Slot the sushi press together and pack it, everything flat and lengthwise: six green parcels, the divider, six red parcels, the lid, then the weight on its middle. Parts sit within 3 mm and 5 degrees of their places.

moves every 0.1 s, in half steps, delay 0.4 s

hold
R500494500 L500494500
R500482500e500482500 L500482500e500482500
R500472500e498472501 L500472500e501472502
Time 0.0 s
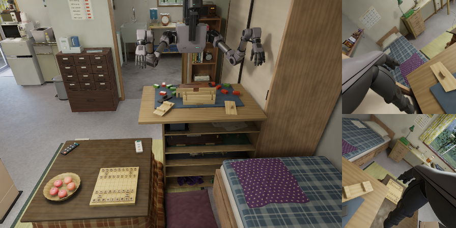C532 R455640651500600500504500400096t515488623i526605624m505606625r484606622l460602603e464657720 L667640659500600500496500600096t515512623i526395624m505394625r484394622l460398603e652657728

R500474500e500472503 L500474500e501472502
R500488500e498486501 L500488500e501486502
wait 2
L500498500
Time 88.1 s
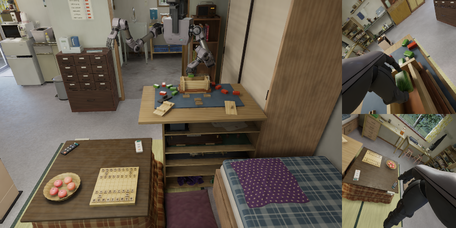C532 R377634762500600500466500406096t515488623i526605624m505606625r484606622l460602603e412651822 L553693733500600500598500517032t515486624i523421625m505456567r488458559l472461553e608686796

L501566502
L501570502
L500562500
L500548500497500500500
L500534500
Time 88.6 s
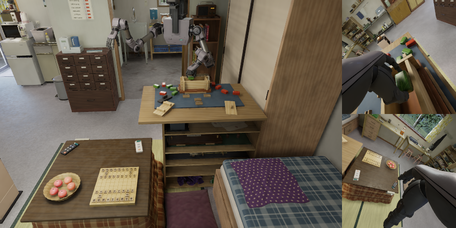C532 R377634762500600500466500406096t515488623i526605624m505606625r484606622l460602603e412651822 L554699733500600500598500517032t515486624i523421625m505456567r488458559l472461553e607688799

L500516500
L502504499
hold
hold
L500500500t500497500
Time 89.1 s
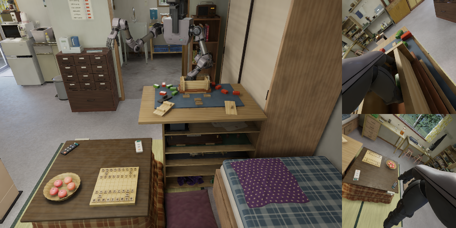C532 R377634762500600500466500406096t515488623i526605624m505606625r484606622l460602603e412651822 L554714733500600500598500517032t515486624i523421625m505456567r488458559l472461553e604692806

Lt500499500i500502500
Lt500501500i500499500
hold
Lt500501500i500499500
Li500499500
Lt500503500i500497500
L500500500500500503500t501507500i501493500m500500502r500501502l500501502
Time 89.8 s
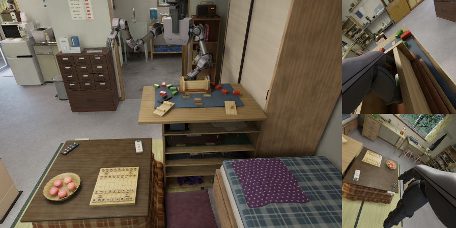C532 R377634762500600500466500406096t515488623i526605624m505606625r484606622l460602603e412651822 L554715733500600499598500517033t515487624i523420625m505456567r488458559l472461553e604693806

L503496500500500513500t501507500i501493500m500500505r500501505l500501504
L506490500501502526500t500505500m500500506r500501505l500501504
L508488501499502533500m500500505r500501505l500501504
L508488501497500531500
L504492502498500520500
Lm500500501r500500501
hold
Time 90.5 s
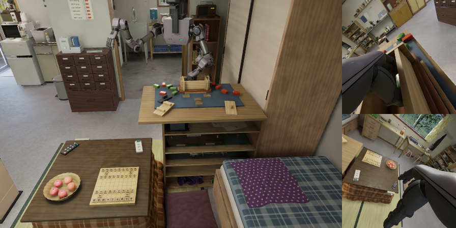C532 R377634762500600500466500406096t515488623i526605624m505606625r484606622l460602603e412651822 L554713733491600499598509517045t515495624i524412625m505457571r489459563l473462557e611690806

hold
L503502497501500507500t500499500i500503500
L502502496500500513500t500495500i499506500
L502500496500498516500t500492500i499509500
L497498500500498516500t500490500i499510500
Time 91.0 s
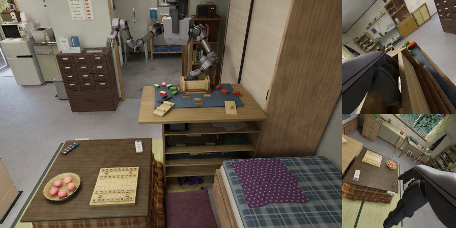C532 R377634762500600500466500406096t515488623i526605624m505606625r484606622l460602603e412651822 L554712733476597498596524516046t515496624i524412625m505457574r489460566l473462559e621685808

L496498501499500511500t500490500i499511500
L494500500499500508500t500491500i499505500
L493502501t500492500i500504500
L493502501t500502500i500502500
L491502502t500499499i499507499m500500497r500500498l500500498
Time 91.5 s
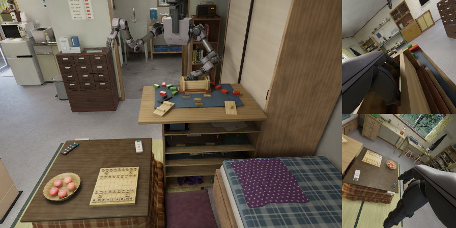C532 R377634762500600500466500406096t515488623i526605624m505606625r484606622l460602603e412651822 L554712732466594498593533517035t515489624i523421625m505457574r489460566l473462559e625682808

L490502501t500498499i499508499r500500497
L493502501m500500497r500500497l500500497
L493502501t501496500m500500497r500500497
L493502501t500496500m500500497r500500497l500500498
L493500501t500499501i501494501m500500504r500500503l500500503
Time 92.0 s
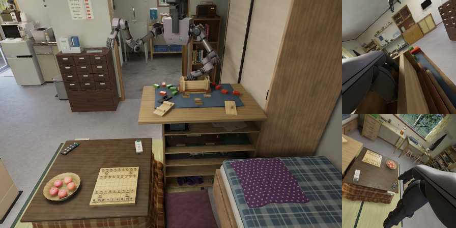C532 R377634762500600500466500406096t515488623i526605624m505606625r484606622l460602603e412651822 L552712733463593498591537517024t515482624i523429625m505457574r489460566l473462559e624683809

L494500500l500500504
L494500500r500500504
hold
hold
hold
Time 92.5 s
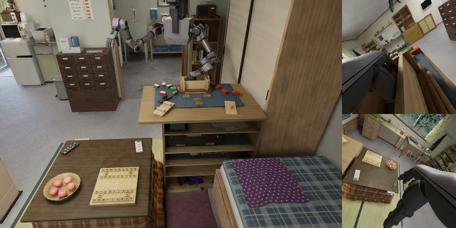C532 R377634762500600500466500406096t515488623i526605624m505606625r484606622l460602603e412651822 L550712733463593498591537517016t515477624i522434625m505457570r489460562l473462556e622685809

L510488499t500503500i500497500
L518470500t500507500i501493500
L518442500t500510500i501490500
L504422499500502500500t500511500i501489500
L467426489501506492500t500511500i501489500
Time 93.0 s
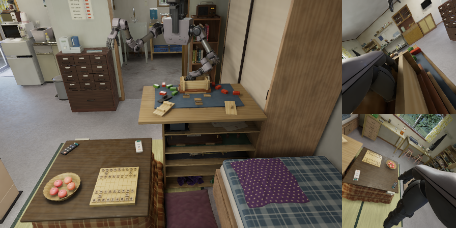C532 R377634762500600500466500406096t515488623i526605624m505606625r484606622l460602603e412651822 L549712733463593498591537517020t515478625i523429625m505456574r489460566l473462560e621685809

L429444481501510483500t500511500i501489500
L403460475499514477500
L397472472498514473500
L393488473500514472500
L396508476500514472500
